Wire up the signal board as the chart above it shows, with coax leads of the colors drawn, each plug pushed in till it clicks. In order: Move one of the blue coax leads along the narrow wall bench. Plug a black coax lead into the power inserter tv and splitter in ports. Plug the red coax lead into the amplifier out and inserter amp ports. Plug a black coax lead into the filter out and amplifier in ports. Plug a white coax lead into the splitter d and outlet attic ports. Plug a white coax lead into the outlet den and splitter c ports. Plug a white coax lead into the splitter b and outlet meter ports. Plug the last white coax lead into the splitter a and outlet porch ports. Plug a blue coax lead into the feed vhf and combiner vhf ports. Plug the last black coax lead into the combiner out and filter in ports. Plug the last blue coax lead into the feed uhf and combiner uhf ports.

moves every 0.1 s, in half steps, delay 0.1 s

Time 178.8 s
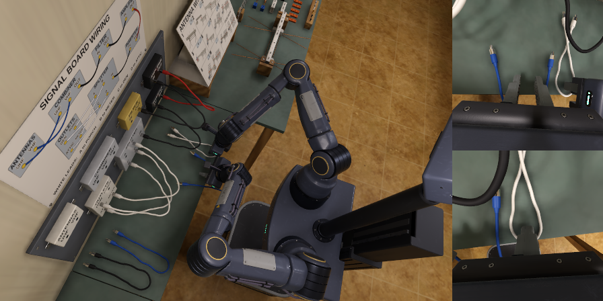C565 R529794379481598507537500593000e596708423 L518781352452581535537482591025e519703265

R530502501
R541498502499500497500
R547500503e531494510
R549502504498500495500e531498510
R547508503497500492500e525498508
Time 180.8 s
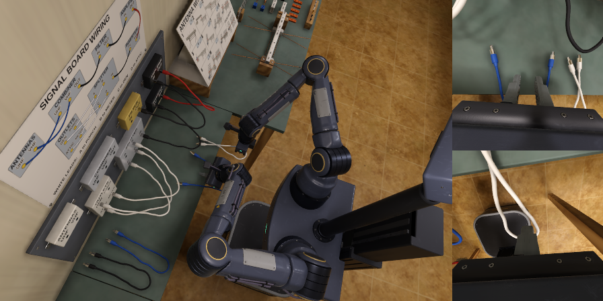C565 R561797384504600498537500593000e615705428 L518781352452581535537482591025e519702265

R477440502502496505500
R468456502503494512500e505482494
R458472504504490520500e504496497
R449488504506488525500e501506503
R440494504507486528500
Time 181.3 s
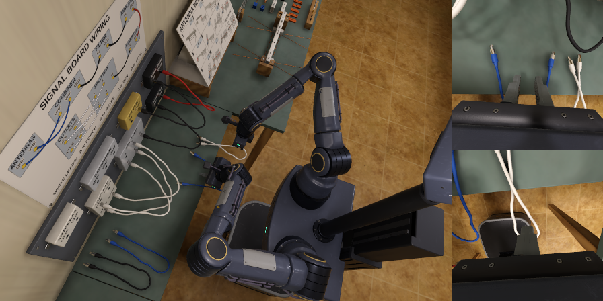C565 R553788386494600500531502595000e617699426 L518781352452581535537482591025e519703265

R437496503508486530500
R437496503507486532500
R437496503507486532500e495520506
R437494503507486532500e496528509
R437492503507484532500
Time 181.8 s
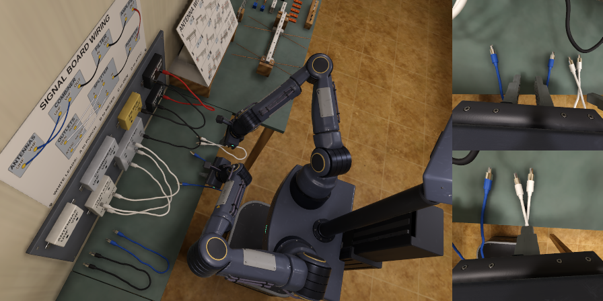C565 R534787387464593504517503599000e615704427 L518781352452581535537482591025e519702265

R441492503506486529500
R448494502506488525500
R458494500506490520500
R471496500504492515500
R482496500502496510500
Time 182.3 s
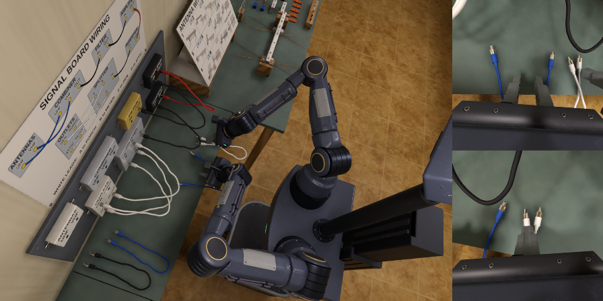C565 R522786387445583503505500600000e614709429 L518781352452581535537482591025e519702265

R494498499502498505500
R499498497501500503500
hold
hold
hold
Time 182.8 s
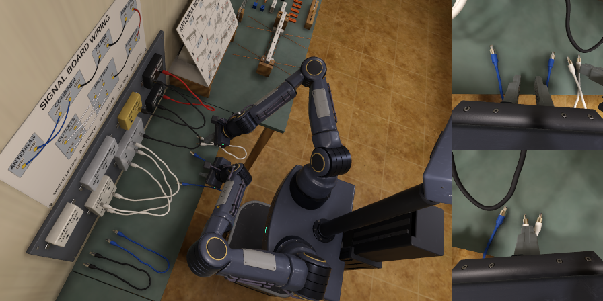C565 R521786388443582503505500600000e614710429 L518781352452581535537482591025e519702265

hold
hold
hold
hold
hold
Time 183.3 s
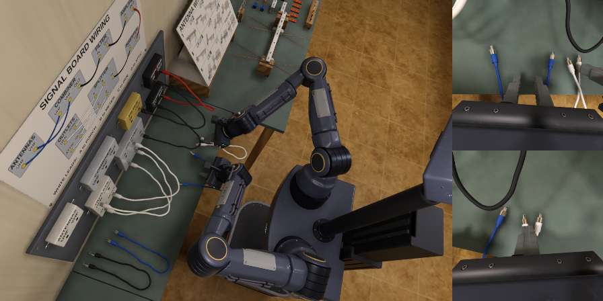C565 R521786388443582503505500600000e614710429 L518781352452581535537482591025e519702265

hold
hold
hold
hold
hold
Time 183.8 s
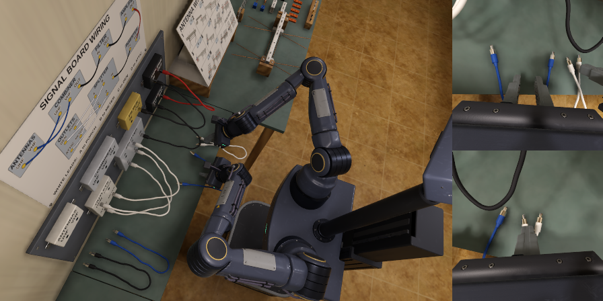C565 R521786388443582503505500600000e614710429 L518781352452581535537482591025e519702265

hold
hold
hold
hold
hold
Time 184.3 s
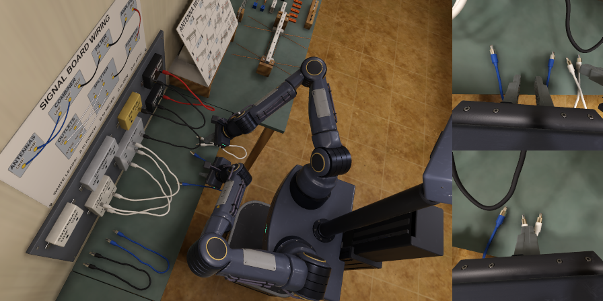C565 R521786388443582503505500600000e614710429 L518781352452581535537482591025e519702265

hold
hold
hold
hold
hold
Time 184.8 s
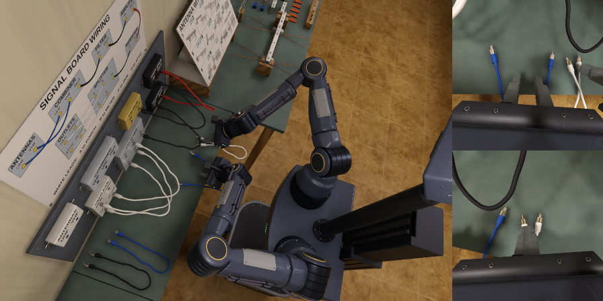C565 R521786388443582503505500600000e614710429 L518781352452581535537482591025e519702265

hold
hold
hold
hold
hold
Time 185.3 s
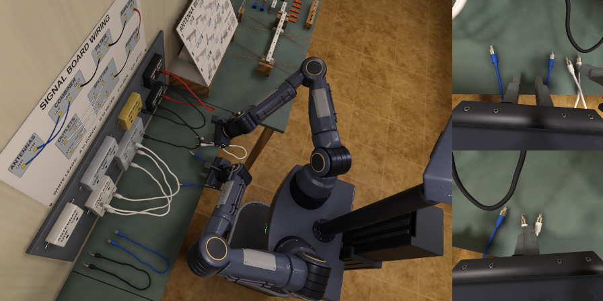C565 R521786388443582503505500600000e614710429 L518781352452581535537482591025e519702265

hold
hold
hold
hold
hold
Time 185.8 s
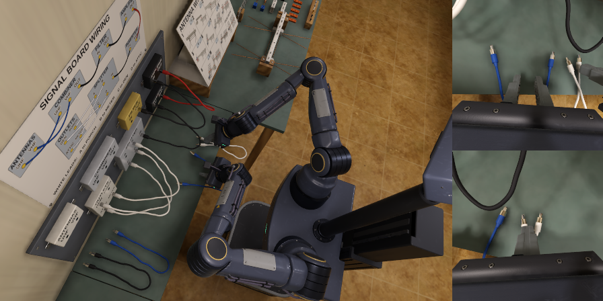C565 R521786388443582503505500600000e614710429 L518781352452581535537482591025e519702265

hold
hold
hold
hold
hold
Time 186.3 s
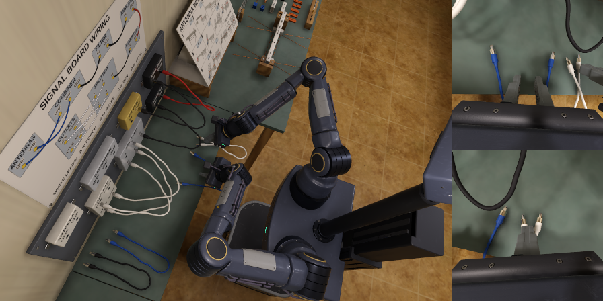C565 R521786388443582503505500600000e614710429 L518781352452581535537482591025e519702265

hold
hold
hold
hold
hold
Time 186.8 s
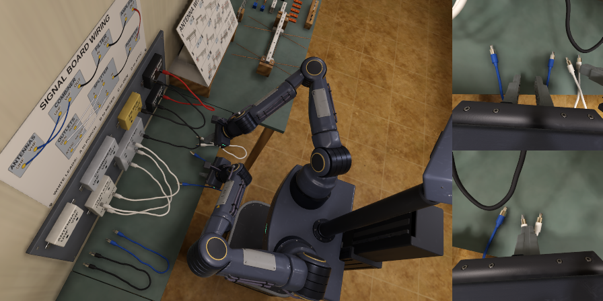C565 R521786388443582503505500600000e614710429 L518781352452581535537482591025e519702265

hold
hold
hold
hold
hold
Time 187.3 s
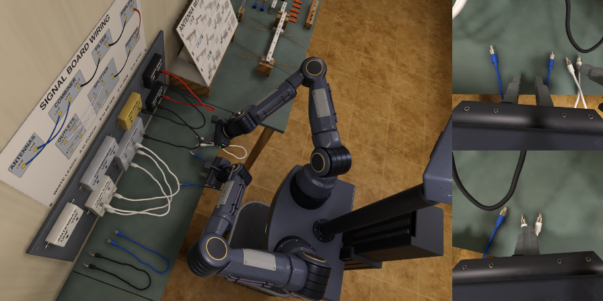C565 R521786388443582503505500600000e614710429 L518781352452581535537482591025e519702265

hold
hold
hold
hold
hold
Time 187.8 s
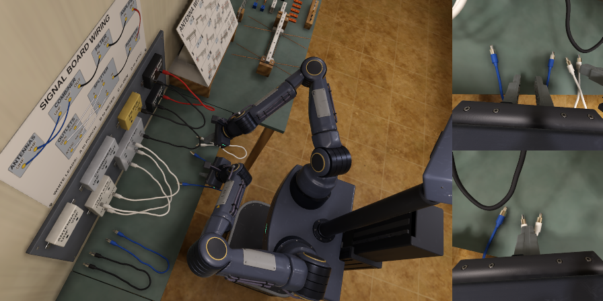C565 R521786388443582503505500600000e614710429 L518781352452581535537482591025e519702265

hold
hold
hold
hold
hold
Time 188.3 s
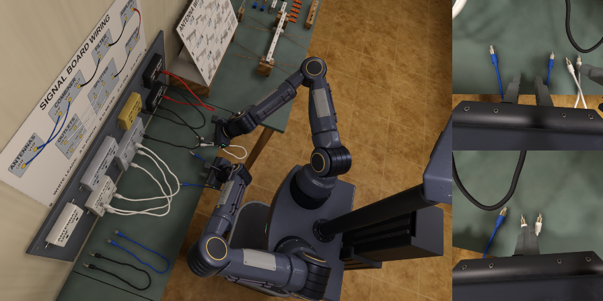C565 R521786388443582503505500600000e614710429 L518781352452581535537482591025e519702265

hold
hold
hold
hold
hold
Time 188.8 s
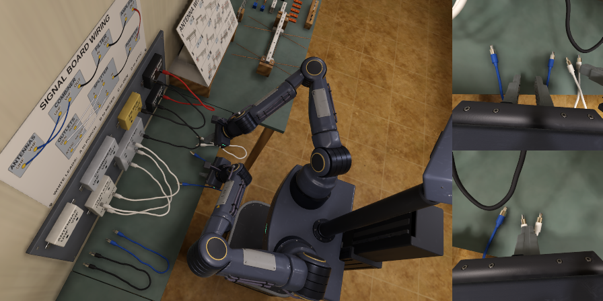C565 R521786388443582503505500600000e614710429 L518781352452581535537482591025e519702265

hold
hold
hold
hold
hold
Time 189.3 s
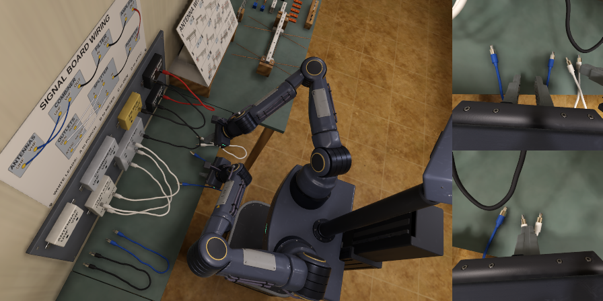C565 R521786388443582503505500600000e614710429 L518781352452581535537482591025e519702265

R501498498500500500522
hold
hold
hold
hold
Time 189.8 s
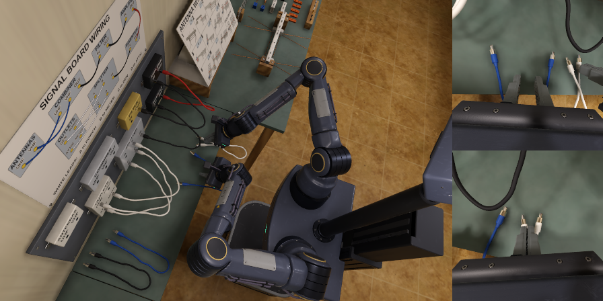C565 R521786388443582503505500600007e614710429 L518781352452581535537482591025e519702265

hold
hold
R498502495500496500500
R495508493500492500500
R490514489500490500500
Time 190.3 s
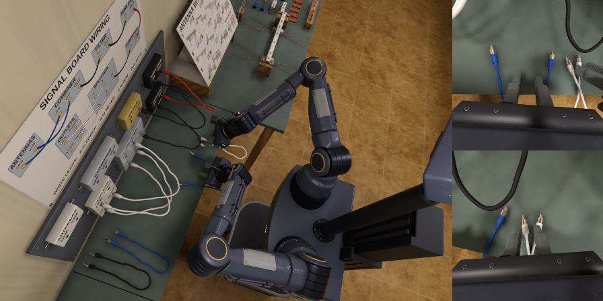C565 R520787387443582501502500600022e613711429 L518781352452581535537482591025e519702265

R488518488502490501500
R487524489502492501500
R490526493500494500500
R494520495
R496512498
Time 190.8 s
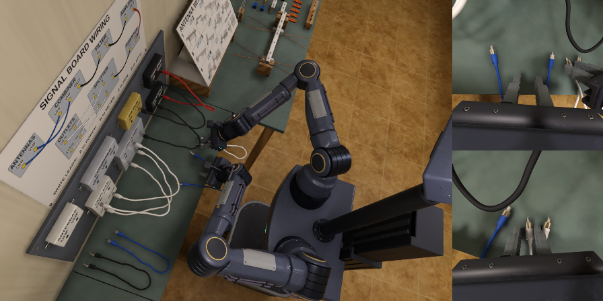C565 R517792385443582498496500600022e610715429 L518781352452581535537482591025e519702265

hold
R501500498
hold
hold
hold
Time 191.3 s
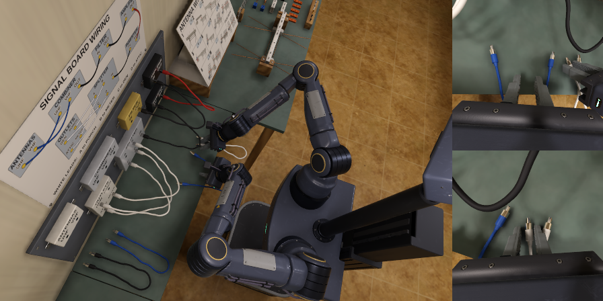C565 R517794385443582498496500600022e609716429 L518781352452581535537482591025e519702265

hold
hold
R502498496500500500478 L501498498500500500497
hold
R501498498
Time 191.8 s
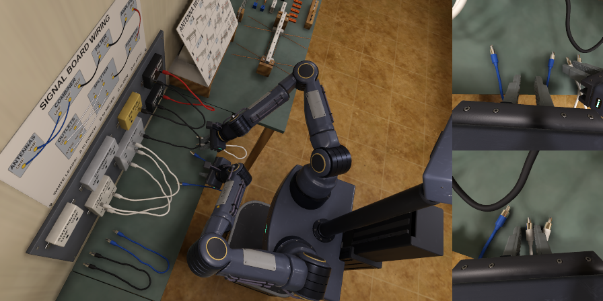C565 R517794385443582498496500600022e609716429 L518781352452581535537483591025e519702265

hold
hold
R509490500
R517480502
R525472508497504501500e531484504
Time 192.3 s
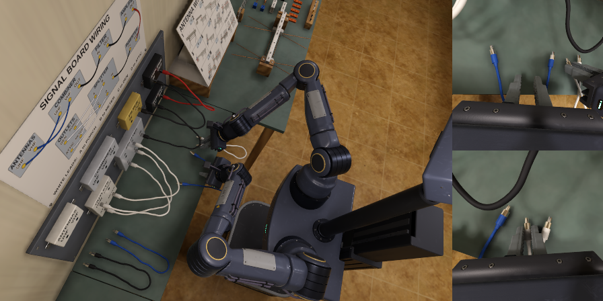C565 R518793386443582497496500600013e610716429 L518781352452581535537483591022e519702265

R529470518495508502500
R527474531492516503500
R523484540492520503500
R520490550489524504500 L503500508
R522490555487526505500 L505500522497498501500
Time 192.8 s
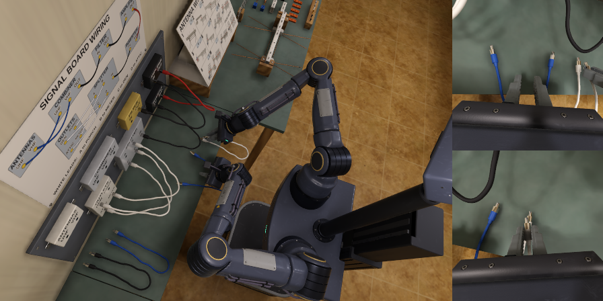C565 R524787395441581500510507599013e623711430 L518781353452581535537482591022e519703266

R523488558487528505500 L508502544496494503500
R523488558488528503500 L513502560495492502500e515518576
R521488557488528503500 L516500577492490503500e524520594
R523488558487530505500e546504498 L519498589489486504500e538522614
R524488556488528506500e543504498 L519498594488484506500e551524616
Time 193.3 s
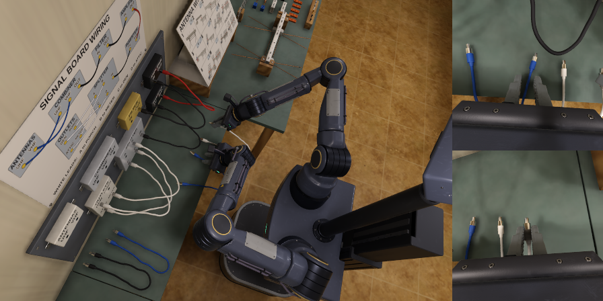C565 R530784411439579506535520591013e636710430 L521782371448582525529490595022e524706288

R523488558487528505500e539500497 L519502594487484505500e561532614
R520490550489524504500e531498495 L512506581489486504500
R518492542490520502500e524500496 L506512565492488503500
R514492531493516501500 L501514545495492502500
R508494520496510503500 L499514526497496501500
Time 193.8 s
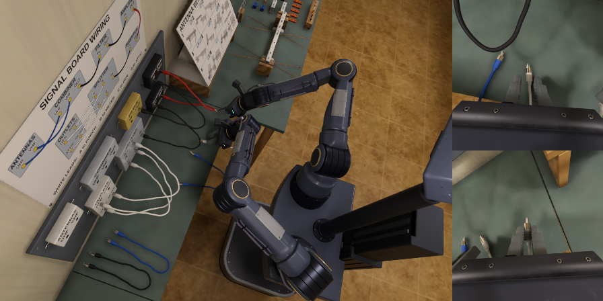C565 R535782424439578511552530580013e644709429 L524784391444582510518500598022e538714311

R505496509499506502500 L496508509
hold
hold
L501498498
hold
L499500497500496500500
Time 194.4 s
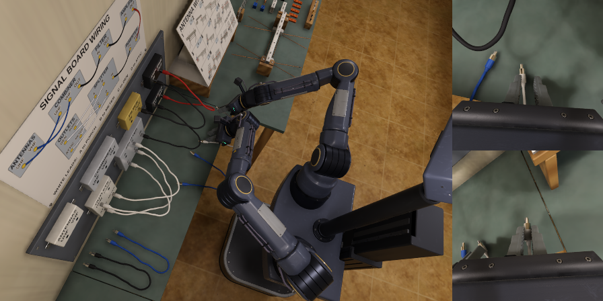C565 R536782425438578512554531578013e645709429 L523786392444582510517500598022e540716313

L495504496500490500500
L493510492500486500500
L489514490502482501500
L487520489502482501500
L488524492500486500500
